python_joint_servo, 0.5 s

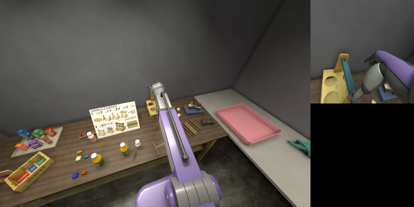R joints 7 96 110 -22 -50 45, 783 -127 309, 30 3 -95, 73 -65 21, 64, tips 15 -10 122, 16 103 118, 6 36 87, -8 31 78, -18 32 70. Torso joints 691. Base. Camera 36 145 897, 70 -23 -67, -31 -95 0
arm.servo_j([0.123, 1.679, 0.110, -0.383, -0.871, 0.786])
arm.gripper.move(0.064)
arm.move_thumb(0.015, -0.010, 0.122)
arm.move_index(0.016, 0.103, 0.118)
arm.move_middle(0.006, 0.036, 0.087)
arm.move_ring(-0.008, 0.031, 0.078)
arm.move_little(-0.018, 0.032, 0.070)
torso.move(0.691)
base.move(0.000, 0.000, 0.000)

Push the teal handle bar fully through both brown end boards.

arm.servo_j([0.205, 1.652, 0.063, -0.016, -0.726, 0.147])
arm.move_thumb(0.015, -0.009, 0.122)
arm.move_index(0.016, 0.103, 0.119)
